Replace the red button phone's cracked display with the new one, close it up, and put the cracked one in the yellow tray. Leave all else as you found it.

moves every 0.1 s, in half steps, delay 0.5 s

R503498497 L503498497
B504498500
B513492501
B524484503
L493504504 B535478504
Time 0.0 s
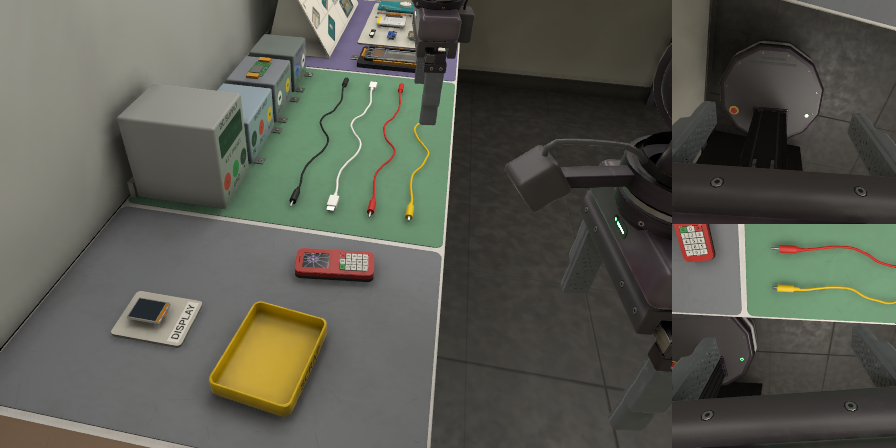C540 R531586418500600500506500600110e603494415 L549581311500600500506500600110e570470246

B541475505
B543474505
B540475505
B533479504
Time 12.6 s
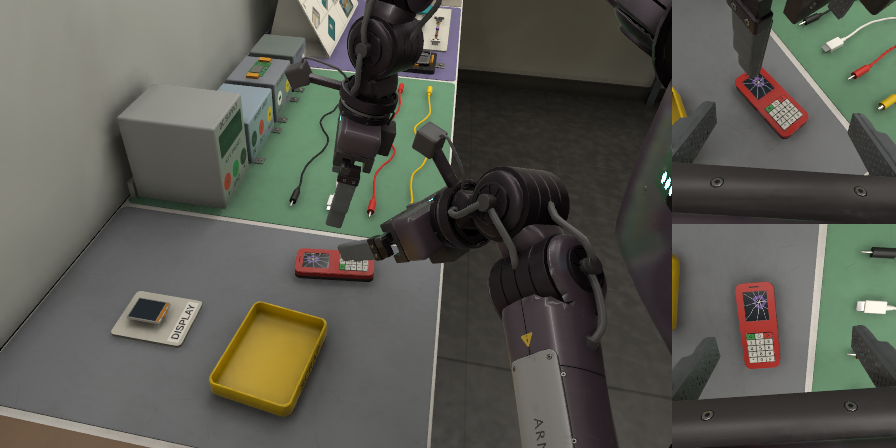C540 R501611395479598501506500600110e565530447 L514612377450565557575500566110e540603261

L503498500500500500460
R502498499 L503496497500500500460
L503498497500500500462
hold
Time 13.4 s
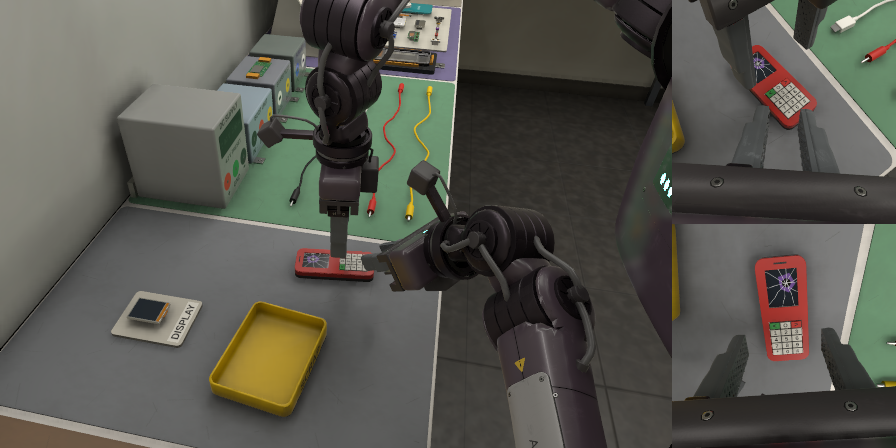C540 R502621386500600500506500600060e545524439 L514621377449564557575500566010e540603258

hold
R493516498 L486510515
R484534500 L472520532
R486542502e481526493 L466528540
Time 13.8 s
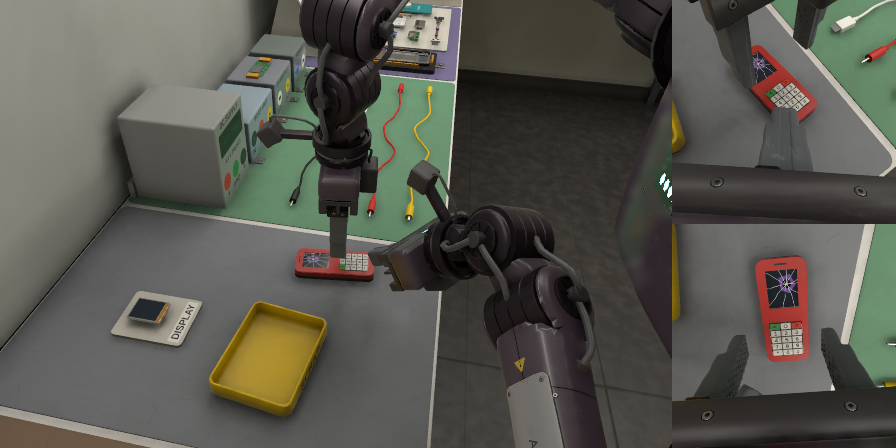C540 R502621386500600500506500600060e545524439 L514621377449564557575500566000e540603258

R491540502e485528495 L465530539
R497532500e492522497 L475528527
R502522499e493518498 L489524512e501504510
R502514496501502502500e496516498 L498518501
R502510496e497514500 L502514499e502496499
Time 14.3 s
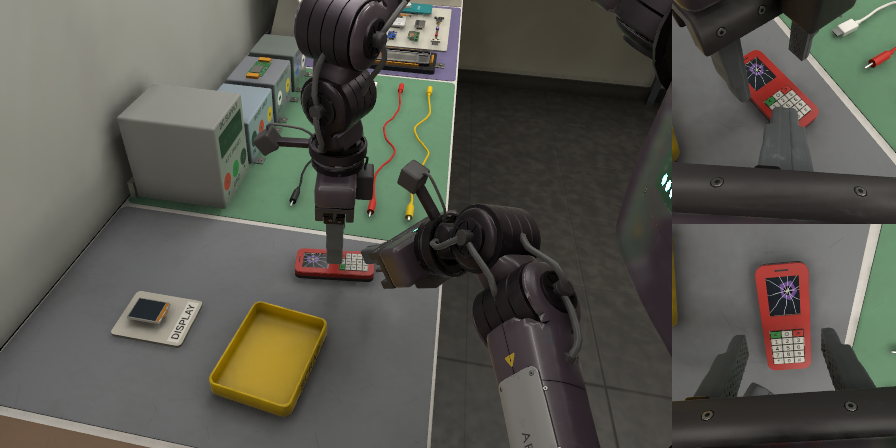C540 R500626387500600500506500600060e542527438 L510624382449564557575500566000e542604264

R502504499500500500500 L502514496500502500500
hold
hold
hold
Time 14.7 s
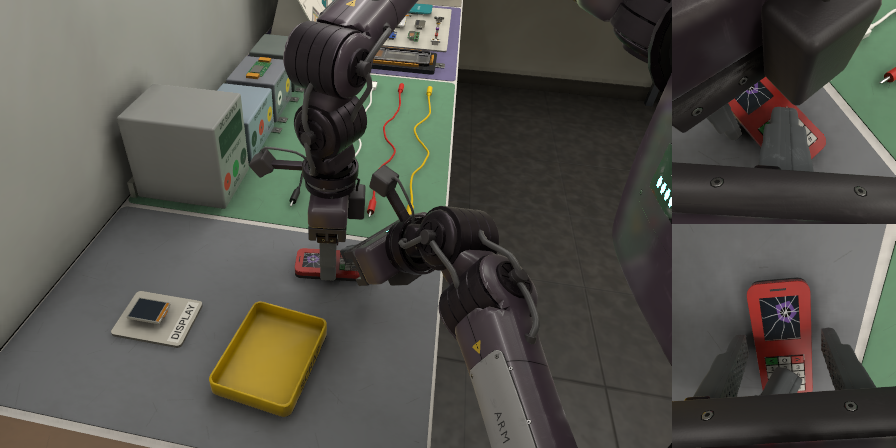C540 R499633387500600500506500600060e540531437 L504630388449564557575500566000e543605267

R502498499
hold
R502498499500500500460
R502498499500500500460
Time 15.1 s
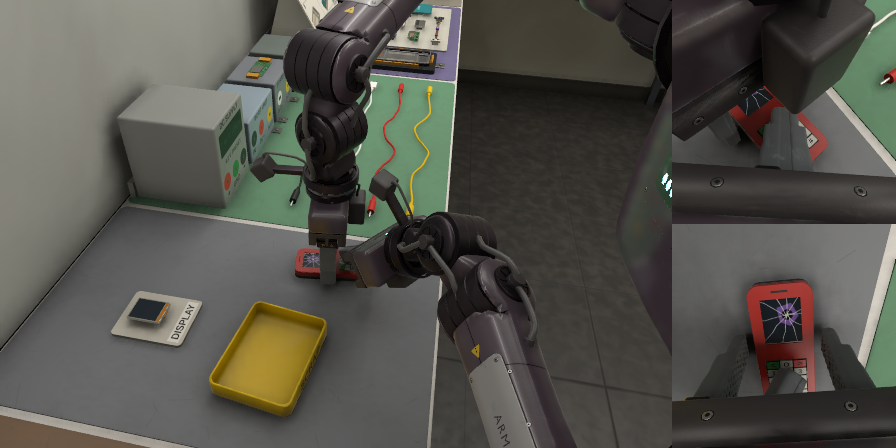C540 R499634387500600500507500600060e540532438 L505631388449563559575500566000e543604267

R502498499500500500460
R502498499500500500460
R502500499500500500490
R502500499500500500490
R502498499500500500490
R502494499
R502490499
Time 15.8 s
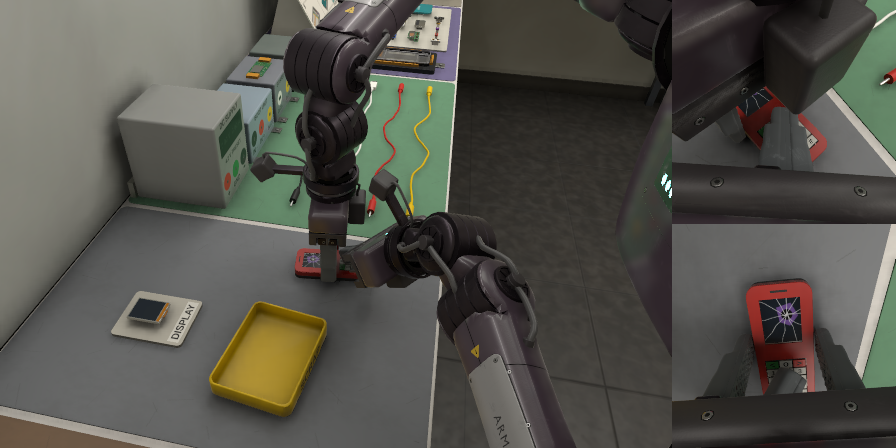C540 R499634387500600500507500600047e540532438 L505631388449563559576500566000e543605267

R502488499
R500484497 L503514495
R500482497
R500484497
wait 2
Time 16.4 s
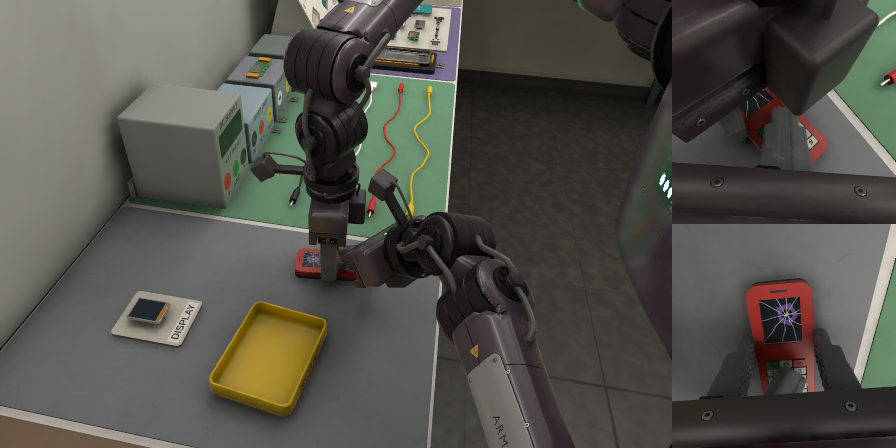C540 R499634387500600500507500600047e541532438 L504630388449563559576499566000e543605266

R503500500
hold
L505502493
L505482493
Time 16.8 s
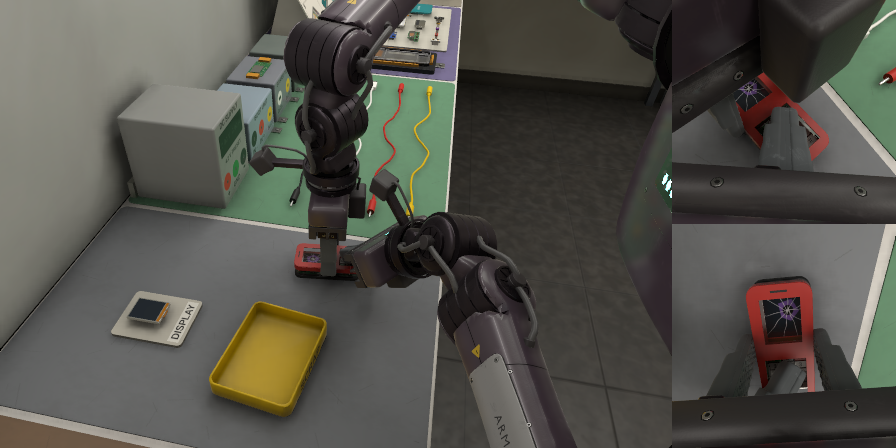C540 R499632387500600500507500600047e541531438 L505631388449563559576500566000e543604267

L515464481
L537456460
R499494496 L544466451
R489486494 L537476457
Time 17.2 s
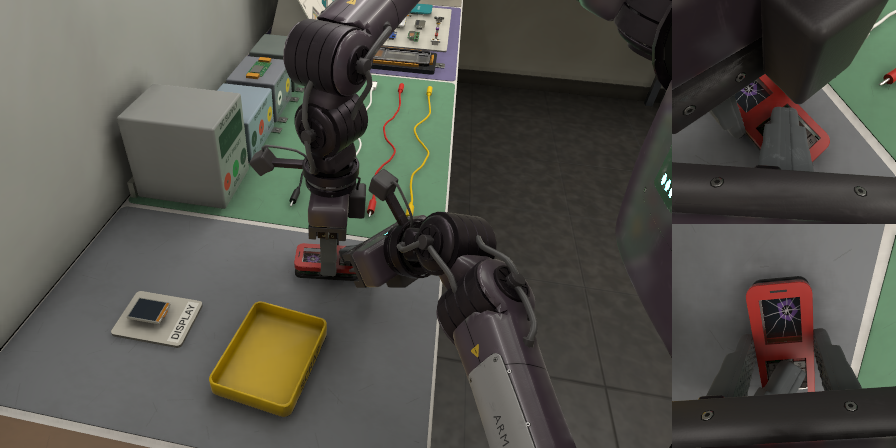C540 R499632387500600500507500600047e541531438 L505631388449563559575500566000e543604267

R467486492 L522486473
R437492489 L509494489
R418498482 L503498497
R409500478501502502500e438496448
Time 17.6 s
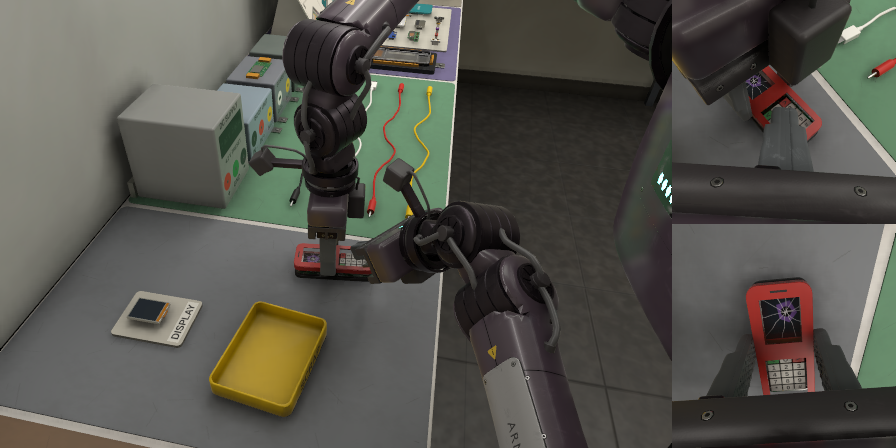C540 R499632387500600500507500600047e541531438 L510624382450564558576500566000e542604263

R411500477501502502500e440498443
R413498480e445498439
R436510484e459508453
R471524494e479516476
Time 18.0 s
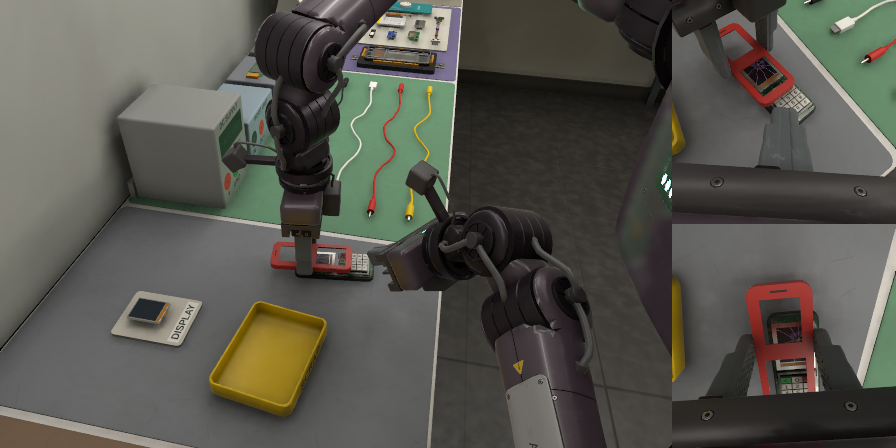C540 R488630385500600500507500600048e536530435 L513621378450564558575500566000e540603258

R496528498 L503498500
R503522500
R504512499
R503502497500502500500
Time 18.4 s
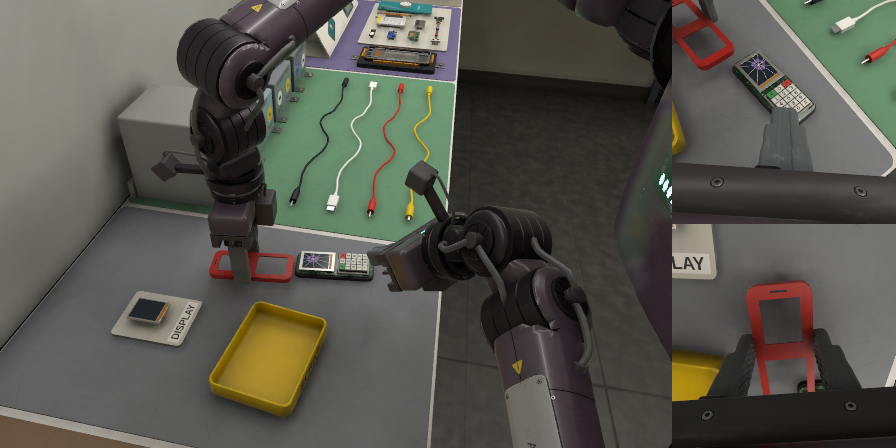C540 R468630381500600500508500600047e523530422 L513621377450564558575500566000e540603258

hold
hold
R502500499500500500510
R502500499500500500506
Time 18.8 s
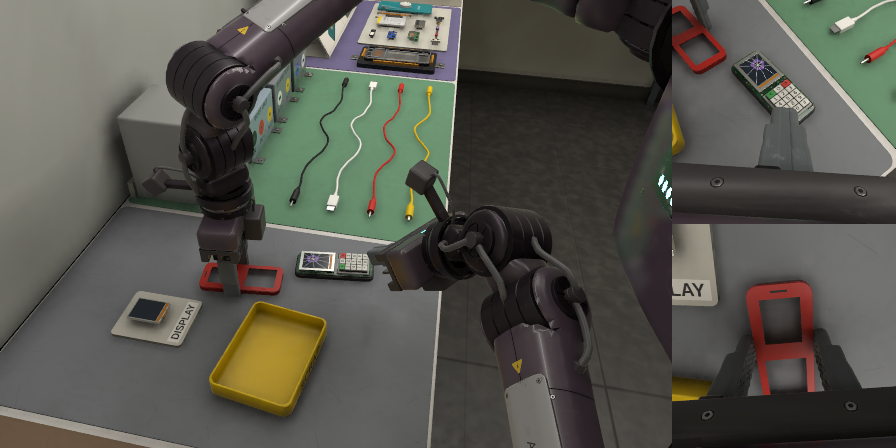C540 R466636381500600500508500600047e520533419 L514621378450564558575500566000e540603258

hold
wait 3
R503494497
R503478497
R511462501
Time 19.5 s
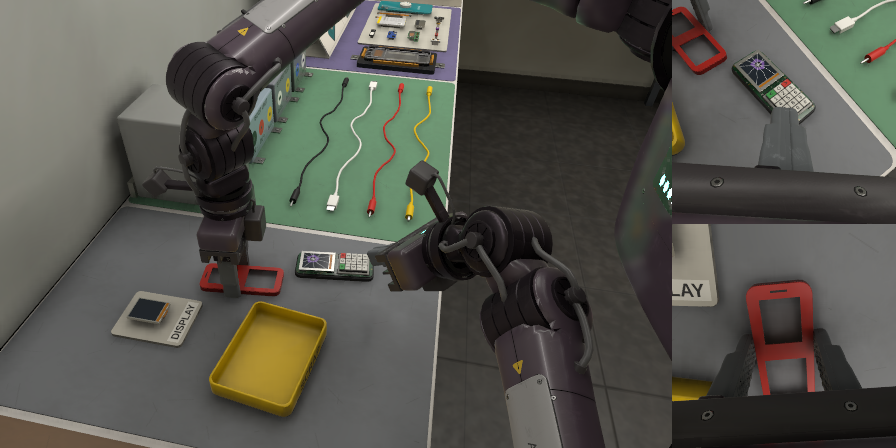C540 R466636380500600500509500600047e520533419 L513621378450564558575500566000e540603258

R546460510500498500500
R584470520 L503500500
R600484524e562492562 L497506508
R600494524500498500500e562494552 L488510516
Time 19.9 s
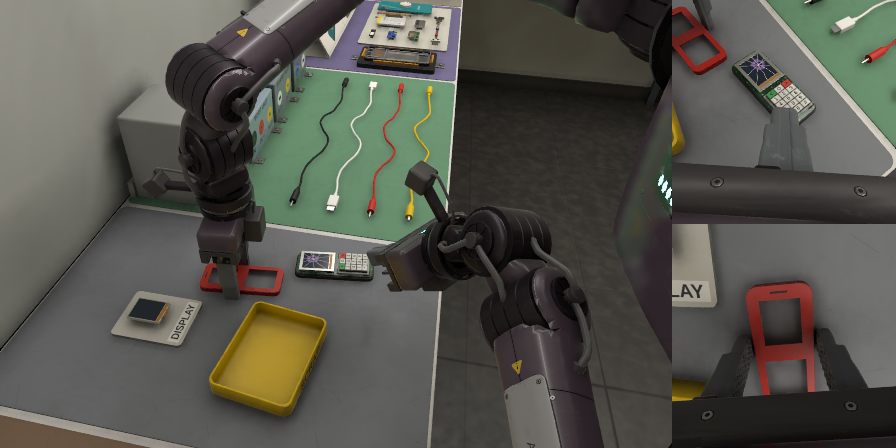C540 R466636380500600500508500600053e520533419 L513621378450564558575500566000e540603258

R581498517 L483514517
R555500511 L485516516
R527498503 L489508509
hold
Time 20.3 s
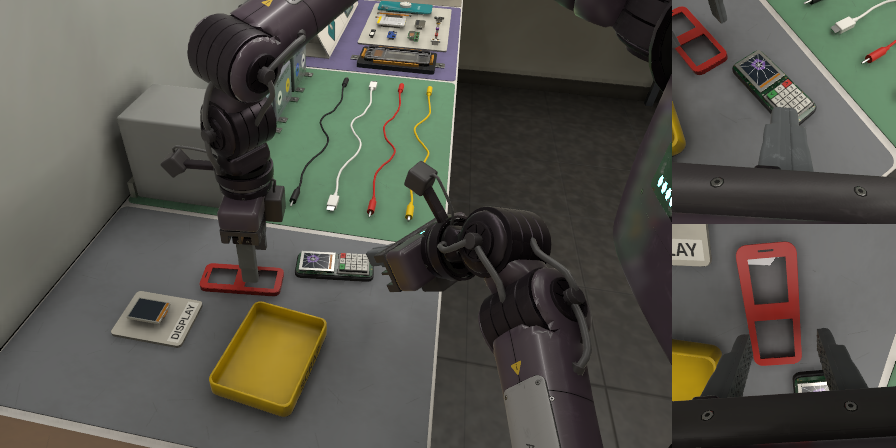C540 R479628383500600500508500600053e531529430 L513622378450564558576500566000e540603259

hold
hold
R503512500500500500489 L486508512
R501524502 L473518526e507496529
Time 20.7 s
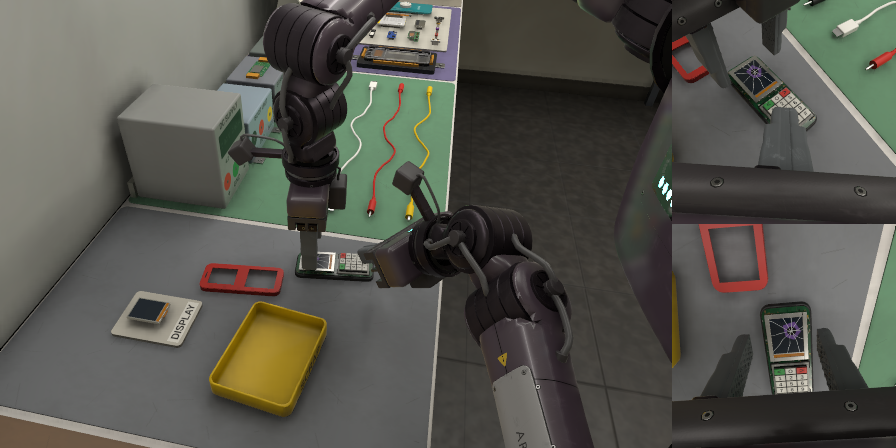C540 R493628387500600500507500600053e539530437 L510624382450564558575500566000e542605262

R500524500 L473522526
R502518499 L483524517
R503512497 L494522505
R503506497 L500516497
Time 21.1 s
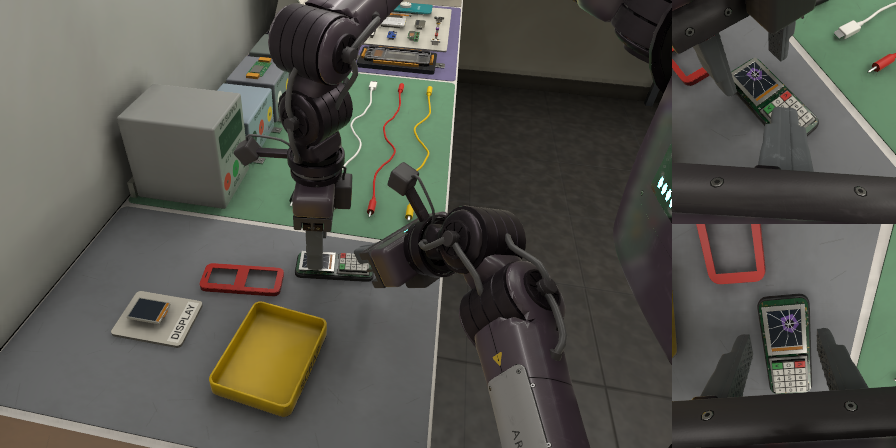C540 R494628387500600500507500600053e540530437 L509625382450564558575500566000e542605262

R502504499 L502514496
hold
hold
R500500500500500500460
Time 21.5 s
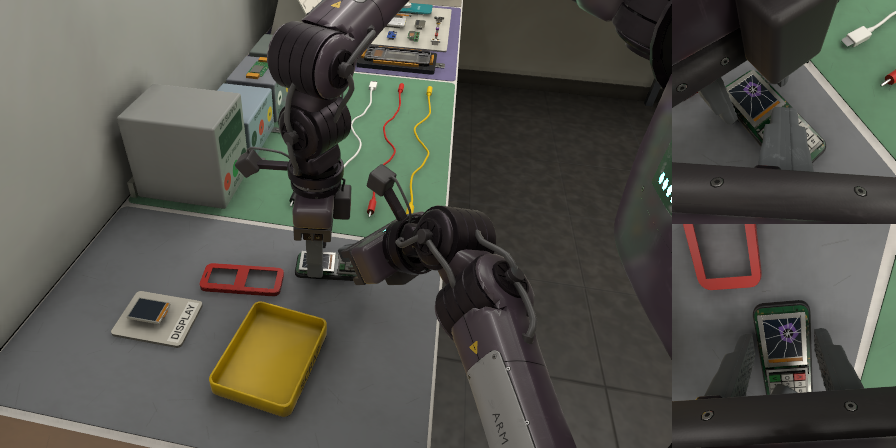C540 R494633388500600500507500600042e538531436 L504630388450564558575500566000e543605267

R500500500500500500460
R500500500500500500460
hold
hold
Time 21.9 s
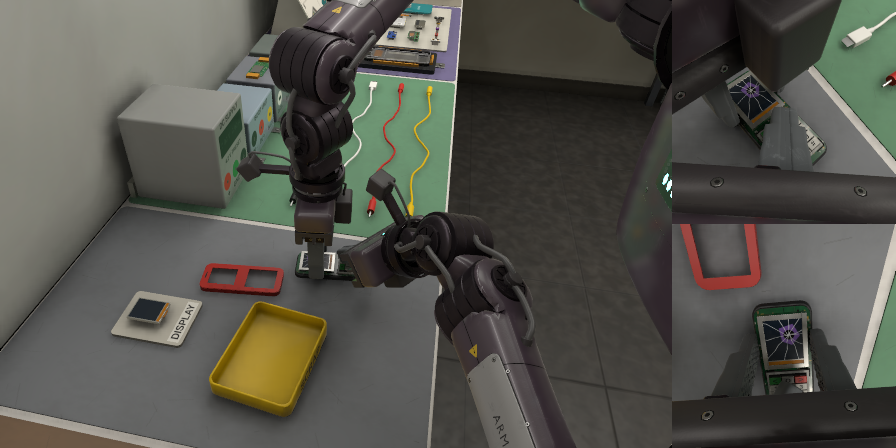C540 R495634387500600500507500600042e538532436 L504631388449563559576499566000e543605267

R500500497501500502463
hold
R500500497500500500500
R500498497
R502494499
R502490499
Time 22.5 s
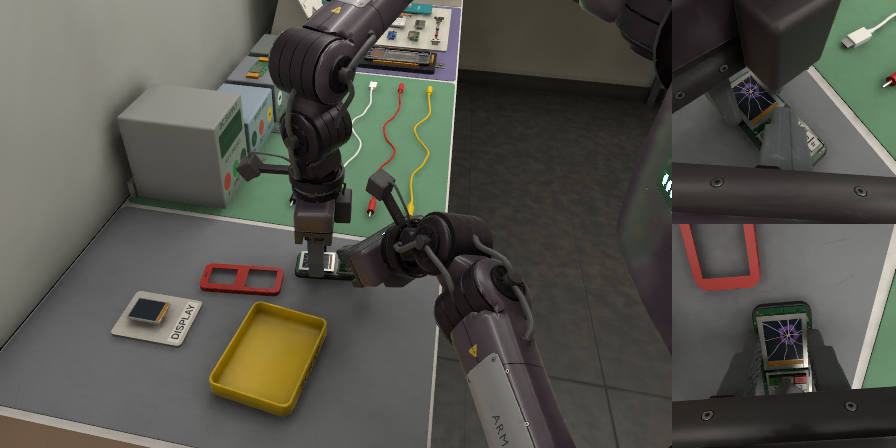C540 R494634387500600500507500600037e538532436 L504631388449563559576499566000e543605267

R500488497 L502514493496498498500
R500486497
R500484497
R502488499
hold
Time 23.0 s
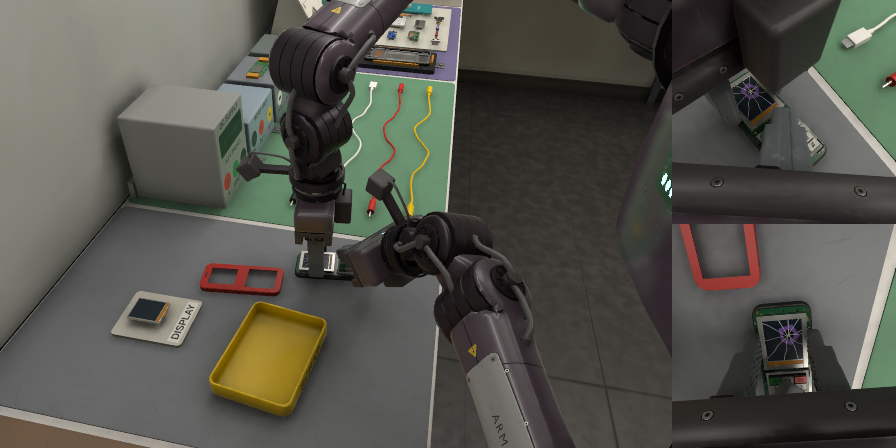C540 R494634387500600500507500600037e538532436 L504631388449563559576499566000e543605267

hold
L502514496
hold
hold
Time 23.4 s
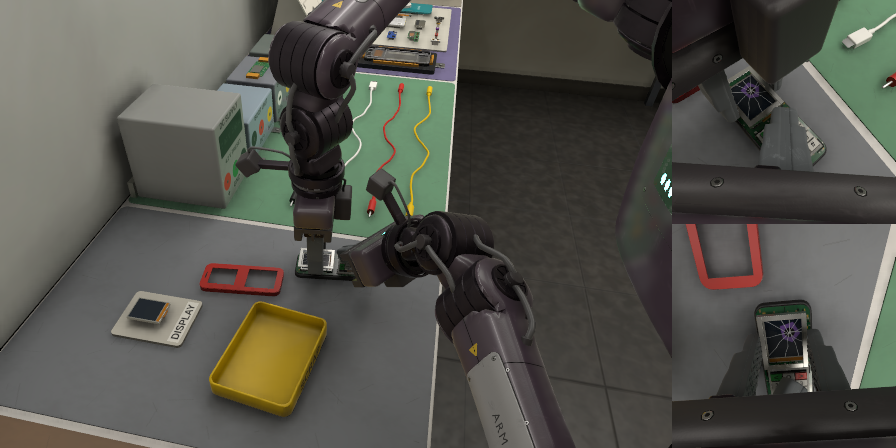C540 R494632387500600500507500600037e539531436 L504631388449563559575500566000e543605267

L508494491
R498498501 L514474485
R487490506 L525456465
R469484513 L537454442
R442490524 L542458432
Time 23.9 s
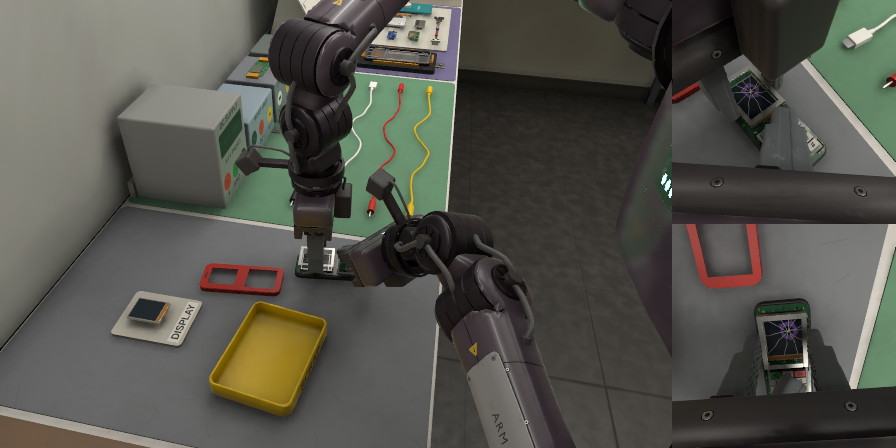C540 R494632387500600500507500600037e539531436 L504631388449563559575500566000e543605267

R417500535500502500500 L537462433
R430516532 L529472445
R456528522501502502500e474510480 L522480462
R481528511e483506486 L514488480
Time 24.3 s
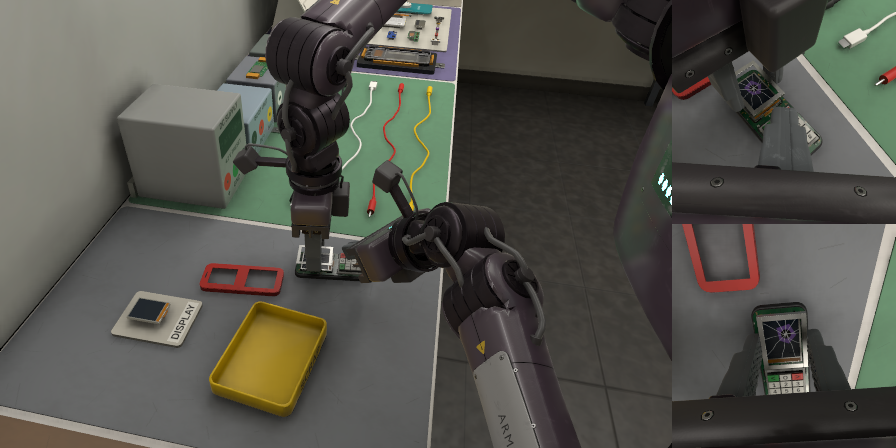C540 R492631389500600500507500600037e538530436 L507625383449564557575500566000e542604261

R496518501
R503510497
hold
hold
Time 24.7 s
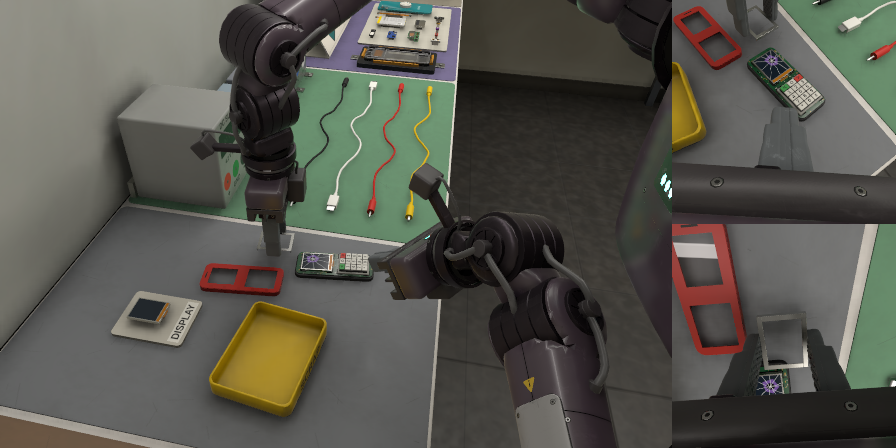C540 R478632395501600500508500600037e533531432 L514618371449564558575500566000e540603252

R502500499500500500510
R502500499500500500506
hold
hold
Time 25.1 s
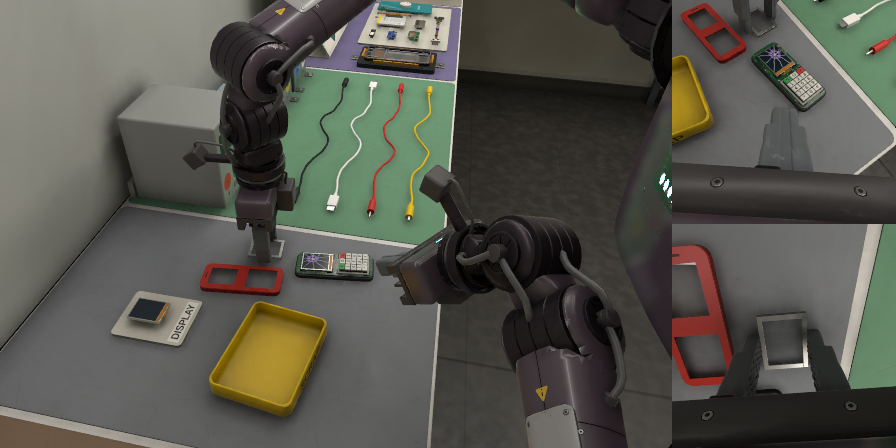C540 R475636397500600500508500600037e531532431 L516617368449564557575500566000e539601250

hold
hold
R503492497
R505478496
R519466489
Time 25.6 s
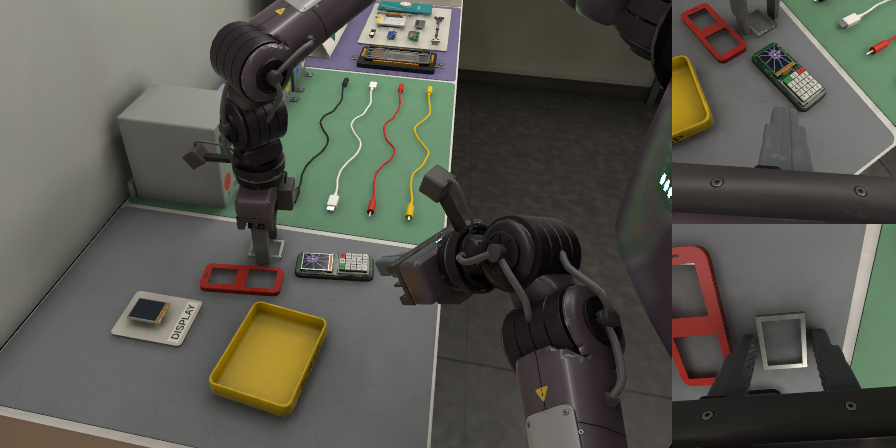C540 R475636397500600500508500600046e531532431 L515617368449564557575500566000e539602250

R547462478
R567470471500498500500
R575484467
R566496469e518496511
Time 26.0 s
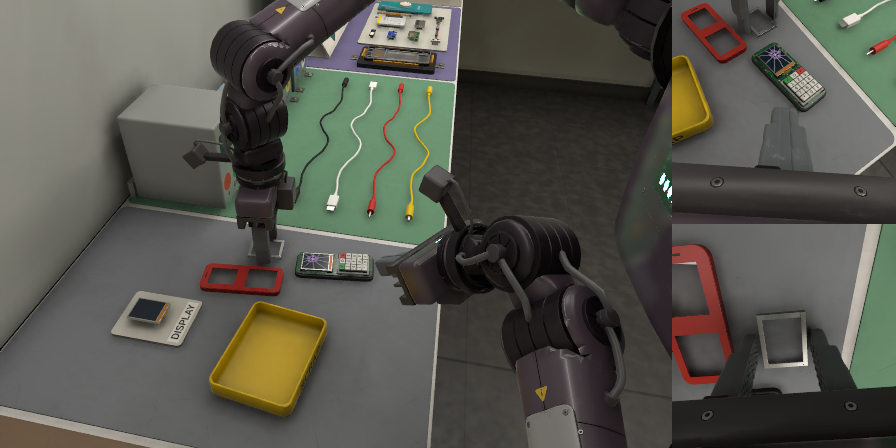C540 R475635396500600500508500600043e531532431 L515617368449564557575500566000e539602250

R547498475 Le504504499
R528498483
hold
R504500499
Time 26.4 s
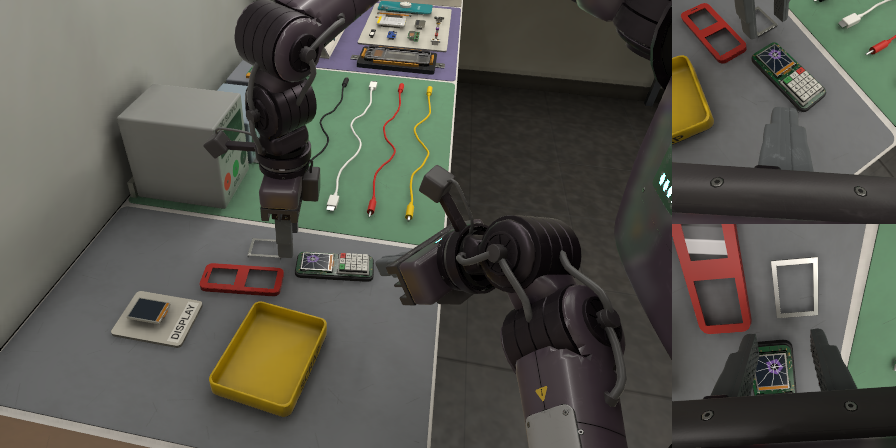C540 R486629392500600500507500600043e536530435 L515617368449564557575500566000e539601250

hold
hold
R500508500500498500500
R500518500
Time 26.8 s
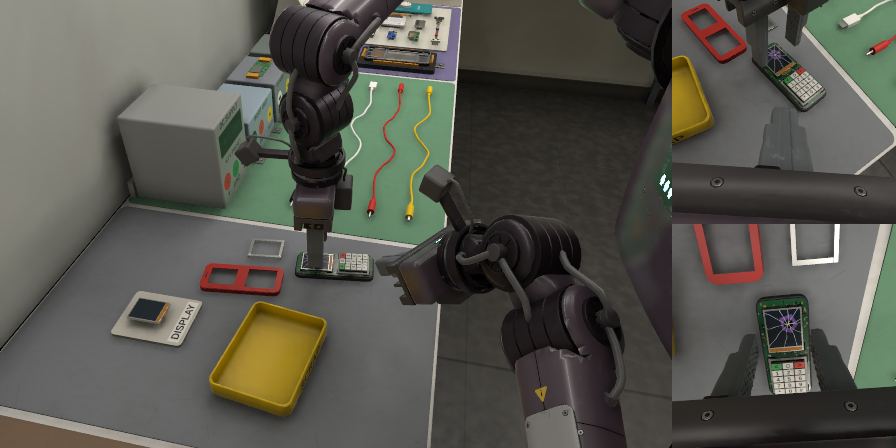C540 R495629387500600500507500600043e540529437 L515617368449564557575500566000e539602250

R500520500
R500516497
R500510497
R502506499
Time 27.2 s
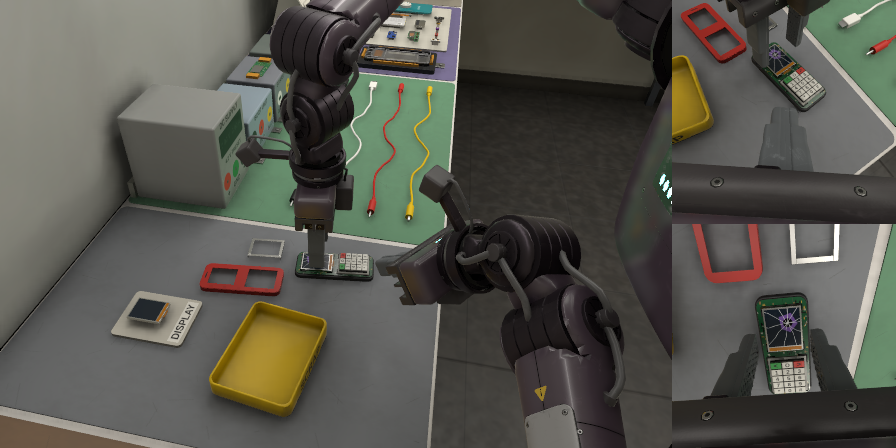C540 R495630387500600500507500600043e540530437 L515617368449564557575500566000e539602250

hold
R503500497
hold
hold
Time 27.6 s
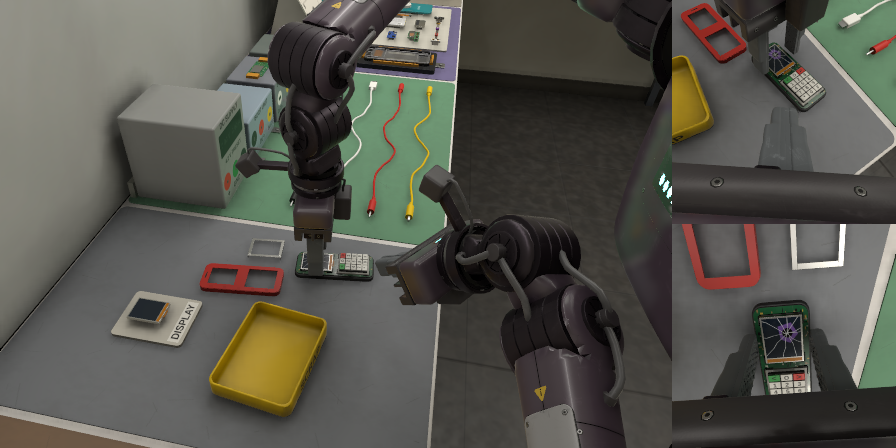C540 R494633388500600500506500600043e539531436 L515617368449564557575500566000e539602250

R502498499501500502488
hold
R502498499500500500500
hold
hold
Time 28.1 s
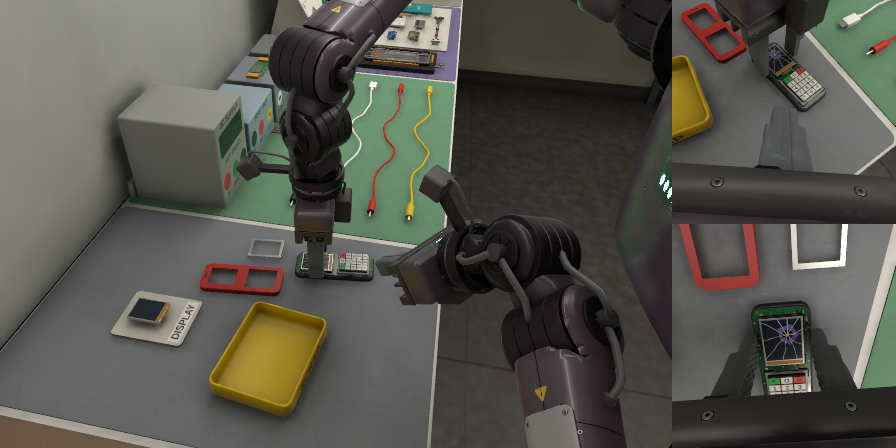C540 R495634388500600500507500600043e538532436 L515617368449564557575500566000e539602250

hold
R502496499
R502488499500500500497
R499478493
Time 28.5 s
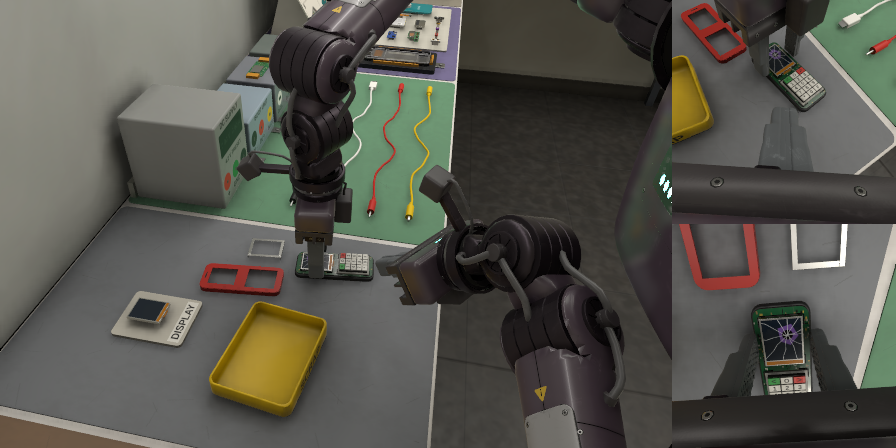C540 R494634388500600500506500600040e538532436 L515617368449564557575500566000e539602250

R493472471
R487470445
R480478422
R475492410
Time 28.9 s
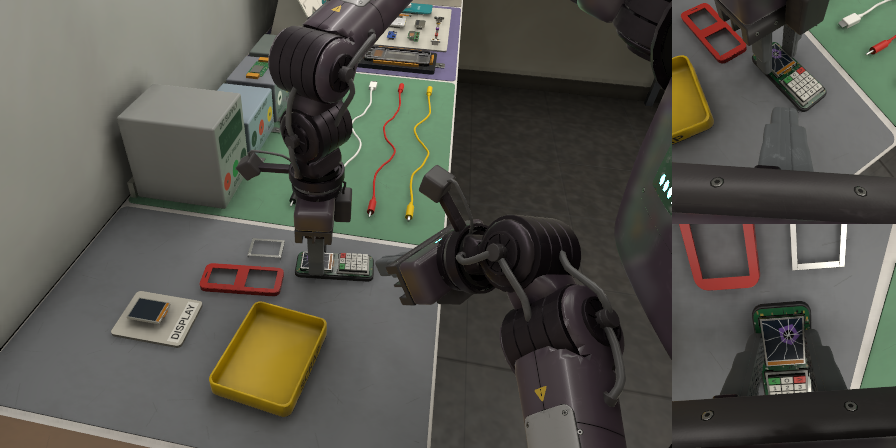C540 R494634388500600500506500600033e539532436 L515617368449564557575500566000e539602250

R474498406e431496427
R474498406
R475498410
R479498418
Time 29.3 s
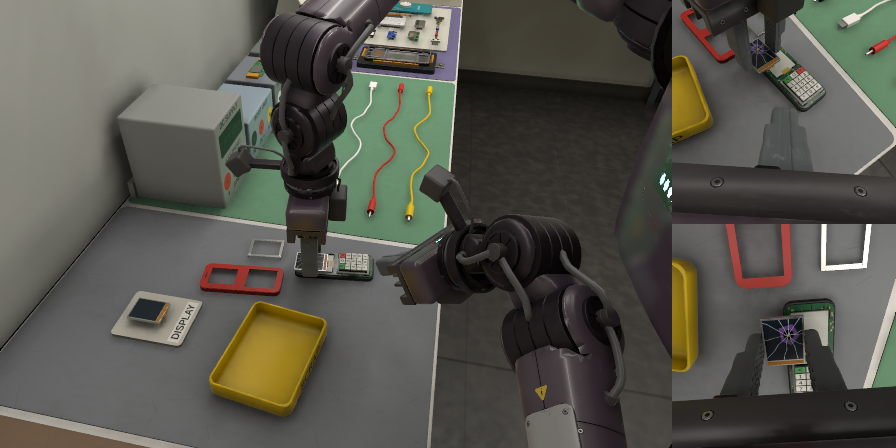C540 R491628377500600500506500600033e532529431 L515617368449564557575500566000e539602250

R485498437
R490498458
R497500479
hold
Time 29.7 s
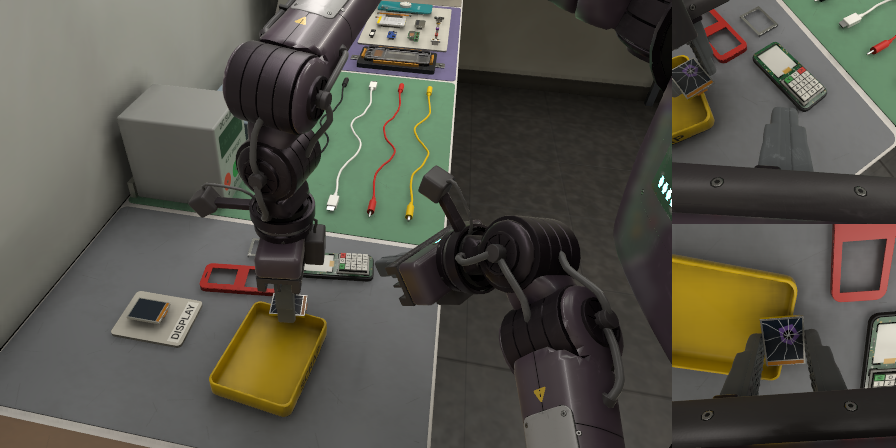C540 R485628357500600500507500600033e518529415 L515617368449564557575500566000e539602250

R500498500
hold
R502500499
R502514499
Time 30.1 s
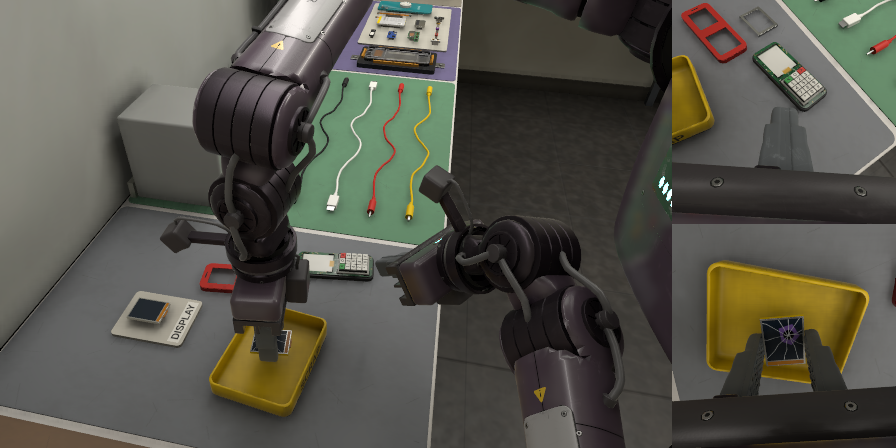C540 R482628346500600500506500600033e513531407 L515617368449564557575500566000e539602250

R503528500e495510491
R503528500
R502522499
R502516499
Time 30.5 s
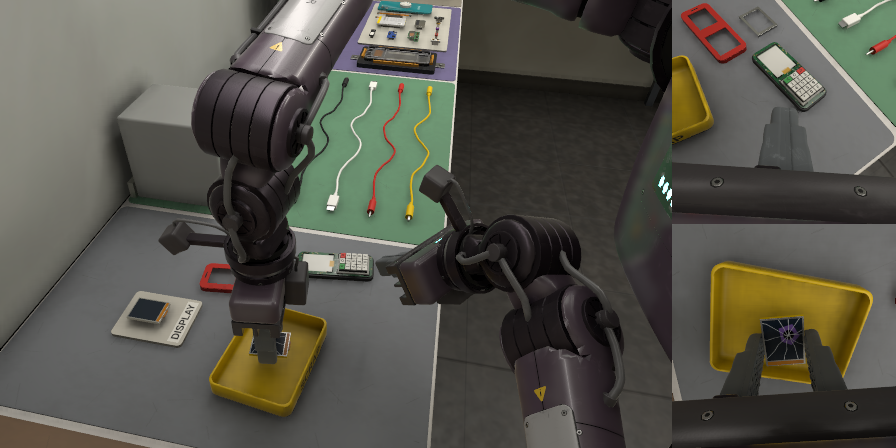C540 R482628347500600500506500600033e513531407 L515617368449564557575500566000e539602250

R502510499
R502504499
hold
hold
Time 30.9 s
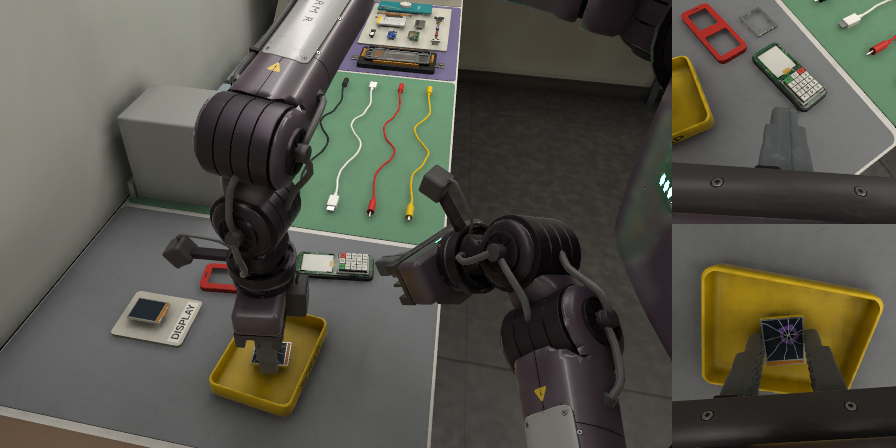C540 R482634347500600500506500600033e512533406 L515617368449564557575500566000e539601250

R503500500500500500512
hold
hold
hold
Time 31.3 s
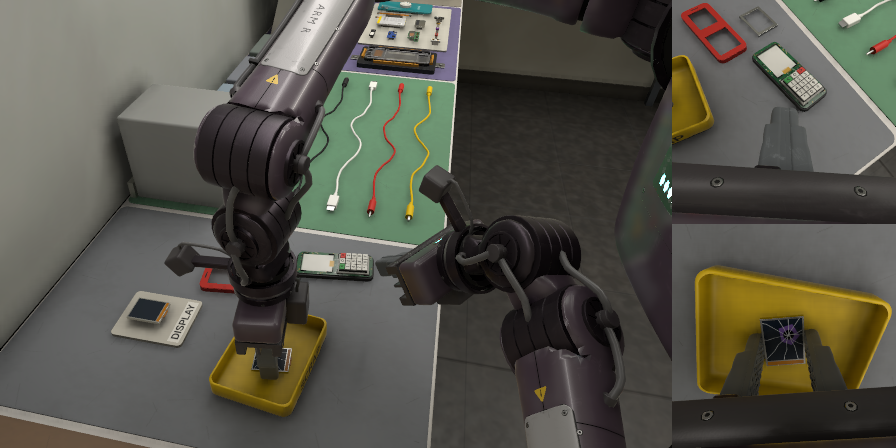C540 R482635347500600500506500600033e512534406 L515617368449564557575500566000e539601250

hold
R502498499
R502490499
R502474499
R487464503500502500500
R461464513500504500500
R436474524500506500500
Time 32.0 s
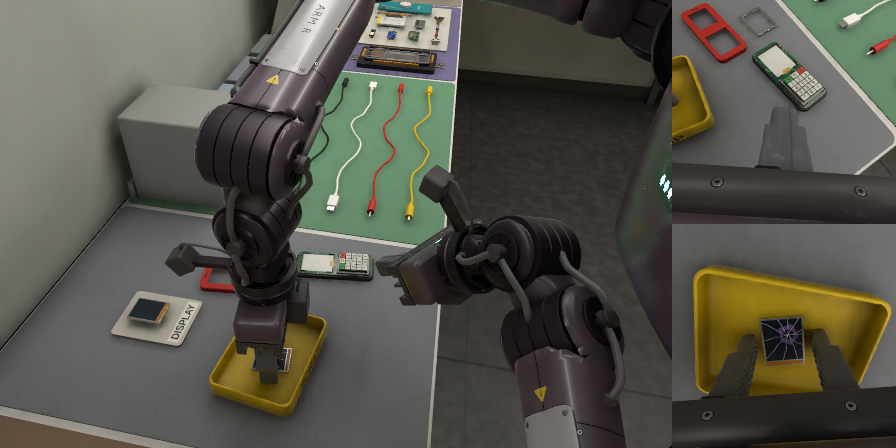C540 R482635347500600500506500600045e512534406 L515617368449564557575500566000e539601250

R418488531500508500500e493492482
R412498537500510500500e488496471
R410498536501510502500
R411498535501508502500
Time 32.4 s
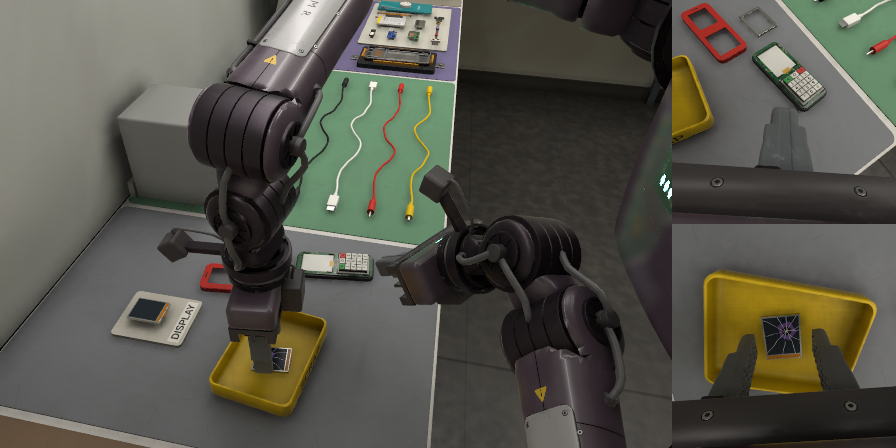C540 R479630348500600500508500600045e513532406 L515617368449564557575500566000e539601250

R417498533501508502500
R431498528501508502500
R449498521
R471498512498502501500
